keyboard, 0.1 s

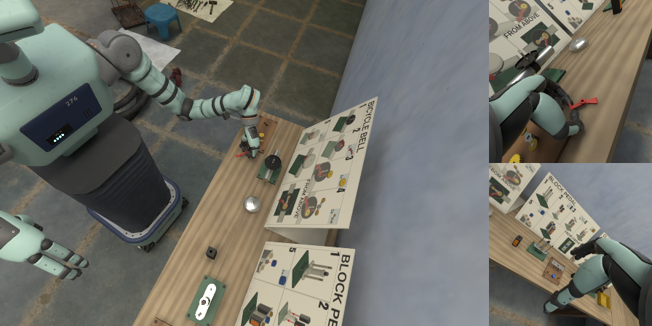R -260 405 59, 0 100 0, 84 0 -54, 81, tips 13 -10 103, 18 89 104, 3 90 105. L 60 754 444, -23 96 -18, -58 2 82, 5, tips 15 -26 90, 15 -49 91, 5 -37 60. Base. Camera 751, 6 88 47, 100 -7 0

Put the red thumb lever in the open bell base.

L> r2 x4 middle 0 0 -1
